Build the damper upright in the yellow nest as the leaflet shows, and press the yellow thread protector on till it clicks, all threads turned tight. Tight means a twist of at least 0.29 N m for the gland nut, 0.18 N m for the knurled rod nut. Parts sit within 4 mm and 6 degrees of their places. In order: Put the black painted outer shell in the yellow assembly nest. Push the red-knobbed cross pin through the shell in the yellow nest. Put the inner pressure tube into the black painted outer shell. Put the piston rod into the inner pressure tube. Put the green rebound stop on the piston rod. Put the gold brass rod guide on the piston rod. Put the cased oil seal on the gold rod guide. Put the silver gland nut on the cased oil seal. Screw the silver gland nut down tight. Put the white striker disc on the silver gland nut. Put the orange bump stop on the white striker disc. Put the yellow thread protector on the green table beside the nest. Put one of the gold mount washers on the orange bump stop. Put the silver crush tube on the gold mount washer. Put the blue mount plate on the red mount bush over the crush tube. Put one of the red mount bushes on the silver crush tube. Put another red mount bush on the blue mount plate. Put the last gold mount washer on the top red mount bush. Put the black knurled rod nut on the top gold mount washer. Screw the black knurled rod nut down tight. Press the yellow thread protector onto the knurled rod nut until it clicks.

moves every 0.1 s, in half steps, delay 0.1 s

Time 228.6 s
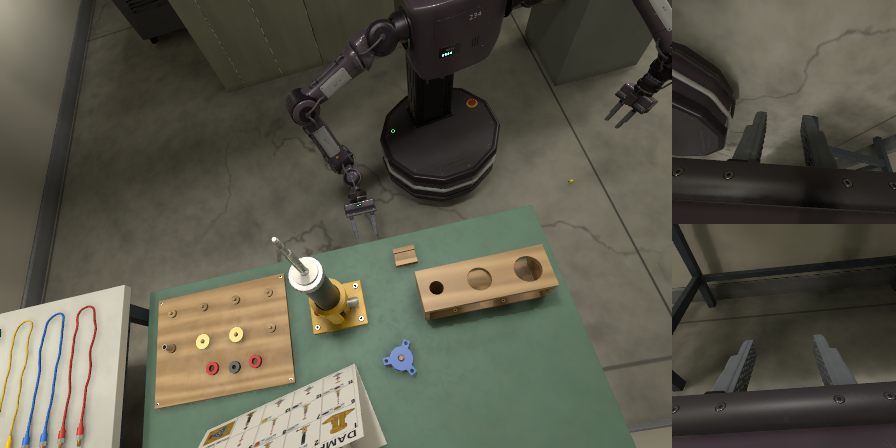C564 R463827382513540410401500485058e429729457 L689830472457587475549500413034e675722531

R500530500e500532500 L498530501e500534500
R499538502e500538500 L499536502e500540500
R499542502e502542499 L499542502e499546498
R499546502e505544495 L500546500e499550496
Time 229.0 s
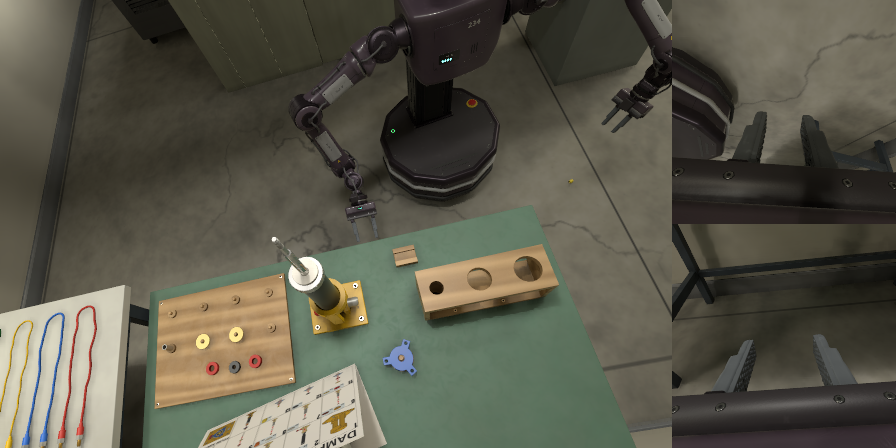C564 R463835382513540410401500485058e429736457 L689837473457587475549500413034e675729531

R500546500e505546495 L500546500e499548496
R500542500e502542499 L500540500e501544498
R498538501e500538500 L500536500e500540500
R498538501e500538500 L499536502e500540500
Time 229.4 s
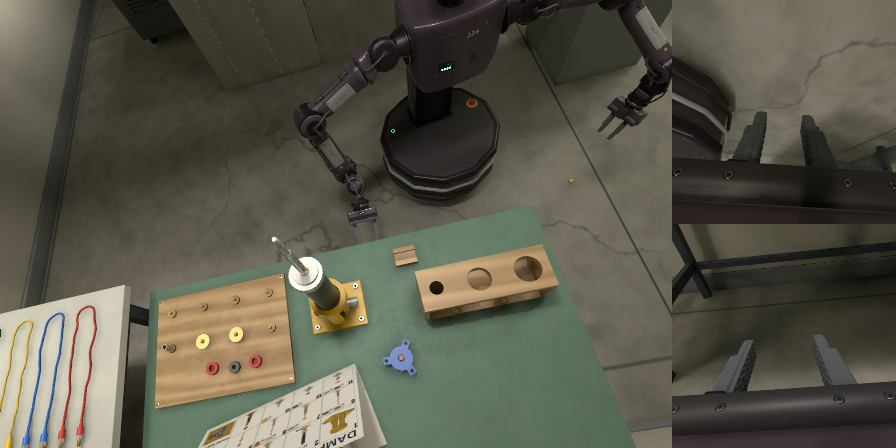C564 R463843382513540409401500485058e430745456 L689846472456586475549500413034e674739531

R500540500e500540500 L499538502e500540500
R500540500e500540500 L498540501e501542498
R499538502e500538500 L498538499e501540498
R499536502e500536500 L500534500e500538500
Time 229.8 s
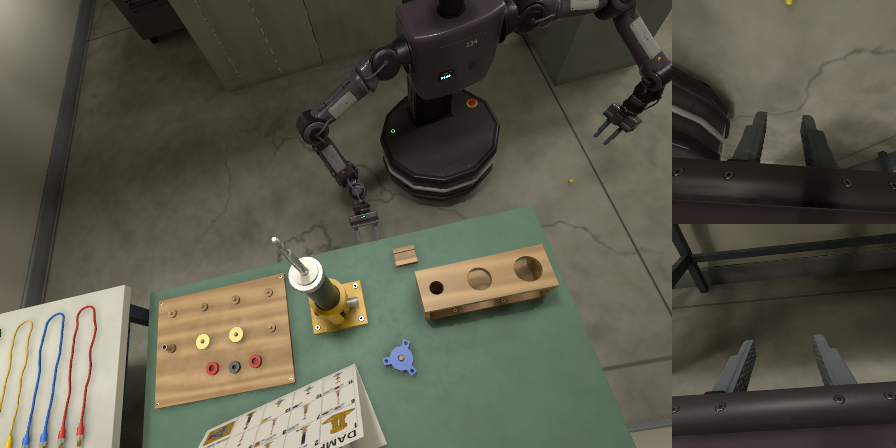C564 R463853382513540409401500485058e430754456 L689856472456586475549500413034e674748531

R500536500e500536500 L499534502e500538500
R498536499e500536500 L499536502e501538498
R500538500e501538498 L500536500e501540498
R500536500e500538500 L500536500e500540500
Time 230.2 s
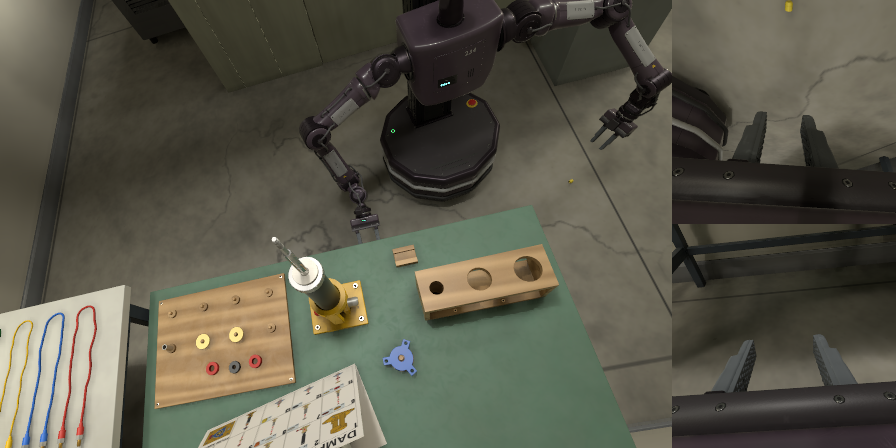C564 R462862382513540410401500485058e430763456 L689864472456587475549500413034e674756531

R499536502e500538500 L499536502e500540500
R499538502e500538500 L498536499e500540500
R500538500e500538500 L498538499e500540500
R500538500e500538500 L499538502e500540500
